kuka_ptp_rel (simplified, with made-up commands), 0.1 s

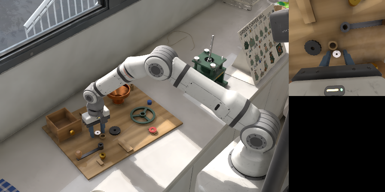R joints -18 61 74 0 45 30, 685 197 24, 0 0 -100, 21 98 0, 42. Torso joints 536. Base. Camera -281 953 1233, 52 -57 -64, -73 -69 2

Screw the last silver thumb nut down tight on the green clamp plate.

PTP_REL {A1 -0.01, A2 -0.05, A3 0.07, A4 0.00, A5 -0.04, A6 0.01}
GRIP(1.8)
